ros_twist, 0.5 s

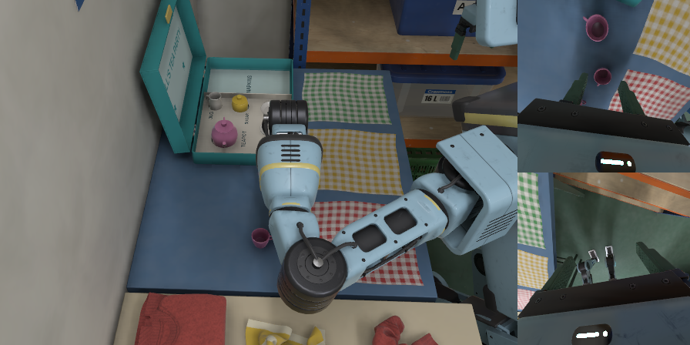R 478 -140 166, 0 0 -100, 0 -100 0, 110. L 339 469 82, 5 -3 -100, -40 -92 1, 56. Base. Camera -296 833 948, 60 -28 -75, -43 -90 0

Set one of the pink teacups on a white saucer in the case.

right_twist: {linear: {x: 0.000, y: 0.000, z: 0.000}, angular: {x: 0.00, y: 0.00, z: 0.00}}
right_gripper: {position: 0.110}
left_twist: {linear: {x: -0.015, y: 0.006, z: -0.035}, angular: {x: 0.00, y: 0.00, z: 0.01}}
left_gripper: {position: 0.056}
cmd_vel: {linear: {x: 0.000, y: 0.000}, angular: {z: 0.000}}
